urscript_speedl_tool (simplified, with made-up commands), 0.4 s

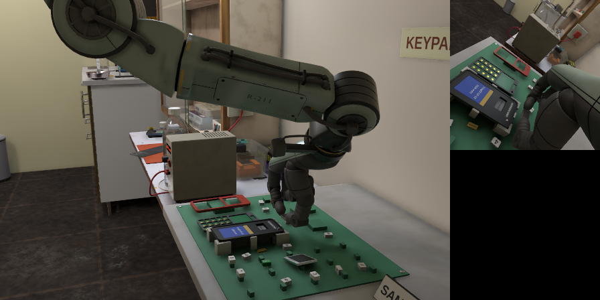R 107 312 701, -3 100 6, -29 -6 95, 8, tips 22 36 129, 24 74 131, 8 53 78, -13 51 70. Base. Camera 342, 0 26 97, 100 1 0

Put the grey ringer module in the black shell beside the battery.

speedl(in_tool([0.102, 0.002, 0.006, 0.00, 0.09, 0.04]), a=5)
rq_move(255)
set_thumb([0.000, 0.000, 0.000])
set_index([0.000, 0.000, 0.000])
set_middle([0.000, 0.000, 0.000])
set_ring([0.000, 0.000, 0.000])
set_base([0.000, 0.000, 0.000])
